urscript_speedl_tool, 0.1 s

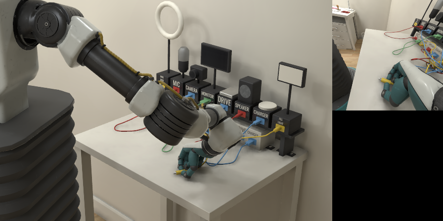R 51 814 1356, -39 91 -12, -28 0 96, 1, tips 19 33 105, 19 55 106, 7 44 73, -10 40 64, -21 39 58. Base. Camera 809, 0 41 91, 100 -1 0

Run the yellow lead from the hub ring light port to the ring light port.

speedl(in_tool([0.007, 0.002, -0.030, 0.00, 0.00, 0.00]), a=5)
rq_move(255)
set_thumb([0.002, 0.020, -0.016])
set_index([0.000, -0.008, -0.010])
set_middle([0.000, 0.001, -0.016])
set_ring([0.000, 0.000, -0.016])
set_little([0.000, 0.016, -0.006])
set_base([0.000, 0.000, 0.00])
